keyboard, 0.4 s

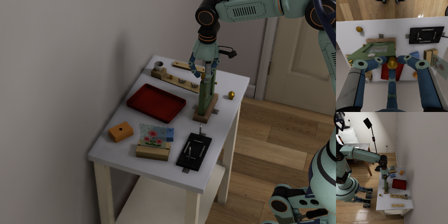R 142 1111 1392, 0 100 0, -80 0 -60, 29, tips 0 -22 147, 20 11 146, -19 12 147. Base. Camera 1315, 1 68 74, 100 -1 0

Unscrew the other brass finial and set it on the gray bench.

> e48 x1
